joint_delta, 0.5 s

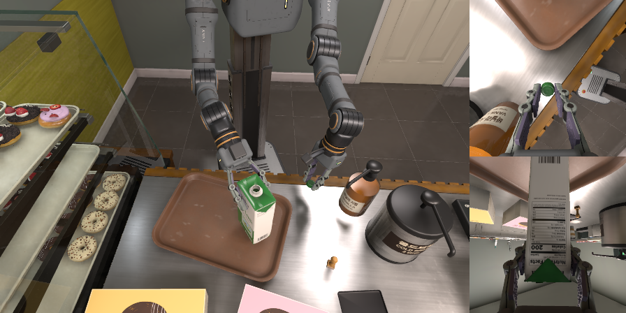R joints 26 8 88 25 -56 -17, 728 -213 1094, 83 23 -50, -27 96 1, 59. L joints 53 -17 39 1 -89 122, 643 -2 979, 4 -21 -98, -95 -31 3, 26. Torso joints 836. Camera 1078 -330 1687, -63 13 -76, 22 97 -2

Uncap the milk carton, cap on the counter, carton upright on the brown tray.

R484499481502535491490 L489503432499593458490
